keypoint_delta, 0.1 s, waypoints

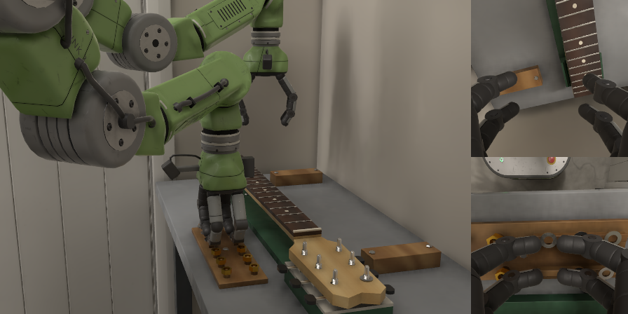R -23 348 840, 0 100 0, -25 0 97, 13, tips 18 -15 131, 18 15 131, -18 15 130, -18 -15 131. L 61 207 1162, 0 100 0, -100 0 3, 66, tips 19 41 146, 18 -41 146, -18 -41 146, -18 41 146. Base. Camera 1222, 0 24 97, 100 0 0

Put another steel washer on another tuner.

R499502500500500504502500495t500500500i500499500m500499501r500500501 L500500500496500500505500500t500500500i500499500m500499500r500501500 B501501500
